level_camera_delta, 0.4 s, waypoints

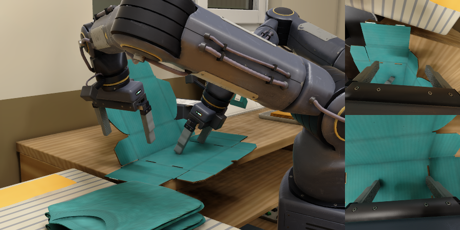R 50 308 1133, -41 88 25, 52 0 85, 110. L -97 241 968, 18 94 29, -85 0 53, 110. Base. Camera 326, 0 20 98, 100 -1 0

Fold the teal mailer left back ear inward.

R500510502500501499501 L520550500500500500500 B500500500
